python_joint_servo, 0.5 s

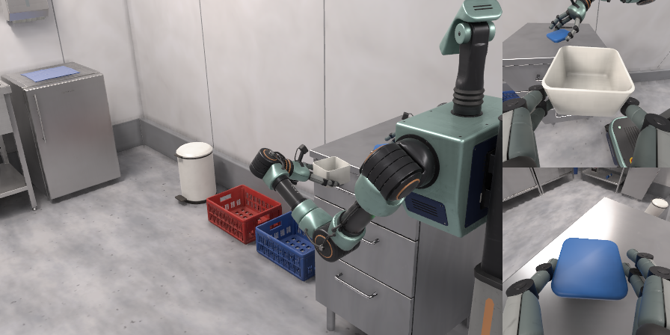R joints -5 71 107 -91 41 -121, 560 -381 55, 67 42 -61, 59 -80 10, 95, tips 0 -49 149, 12 67 147, -12 59 148. L joints 30 -5 89 -113 111 -157, 511 -1 80, -17 -89 -43, -98 19 0, 84, tips 0 52 145, 12 -49 146, -12 -49 146. Torso joints 667. Camera -590 1101 809, 74 -55 -40, -62 -79 -6
right.servo_j([-0.095, 1.233, 1.875, -1.590, 0.712, -2.118])
right.gripper.move(0.095)
right.move_thumb(0.000, -0.049, 0.149)
right.move_index(0.012, 0.067, 0.147)
right.move_middle(-0.012, 0.059, 0.148)
left.servo_j([0.530, -0.085, 1.551, -1.979, 1.933, -2.739])
left.gripper.move(0.084)
left.move_thumb(0.000, 0.052, 0.145)
left.move_index(0.012, -0.049, 0.146)
left.move_middle(-0.012, -0.049, 0.146)
torso.move(0.667)

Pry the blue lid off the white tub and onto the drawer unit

right.servo_j([-0.095, 1.123, 1.814, -1.649, 0.734, -2.183])
right.gripper.move(0.080)
right.move_thumb(0.000, -0.027, 0.147)
right.move_index(0.012, 0.067, 0.146)
right.move_middle(-0.012, 0.030, 0.149)
left.gripper.move(0.069)
left.move_thumb(0.000, 0.028, 0.143)
left.move_index(0.012, -0.028, 0.145)
left.move_middle(-0.012, -0.029, 0.146)
